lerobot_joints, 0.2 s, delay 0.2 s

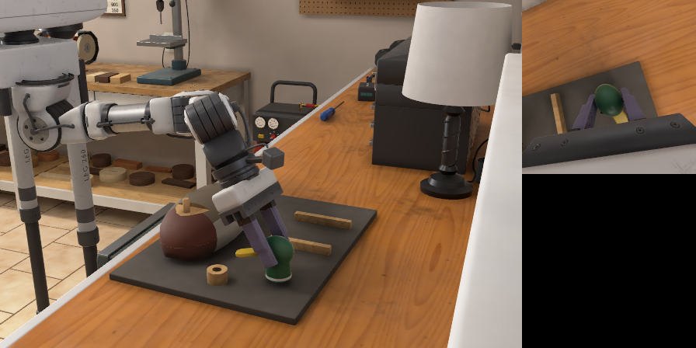R joints -27 97 80 74 111 85 -55, 945 -90 1084, 49 8 -87, 16 -99 0, 42. Torso joints 673. Base. Camera 1457 -775 1508, -59 74 -33, 79 62 -1
{"j1.pos": -26.9, "j2.pos": 96.8, "j3.pos": 79.7, "j4.pos": 73.9, "j5.pos": 110.9, "j6.pos": 85.0, "j7.pos": -55.5, "grip.pos": 38, "t1.pos": 673.5, "forward.pos": 0.0, "left.pos": 0.0, "turn_left.pos": 0.0}

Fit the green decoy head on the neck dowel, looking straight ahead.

{"j1.pos": -24.8, "j2.pos": 102.0, "j3.pos": 75.4, "j4.pos": 71.0, "j5.pos": 109.2, "j6.pos": 92.6, "j7.pos": -58.2, "grip.pos": 33, "t1.pos": 675.9, "forward.pos": -0.1, "left.pos": -0.1, "turn_left.pos": 0.0}
